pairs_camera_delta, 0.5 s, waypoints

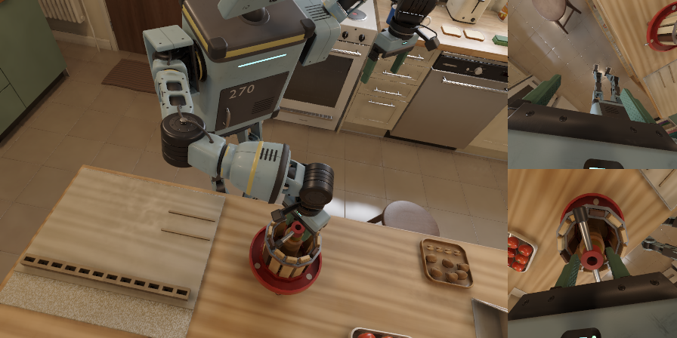R 117 159 815, -8 61 79, -65 -64 42, 50. L 363 -275 874, -9 61 79, -86 35 -37, 110. Base. Camera 986, 9 -61 -79

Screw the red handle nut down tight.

R: position x=+2 y=-10 z=-14 rotation rx=-0.1 ry=+0.1 rz=-0.1 | L: position x=+0 y=+0 z=+0 | base forward=+0 left=+0 turn_left=+0.0
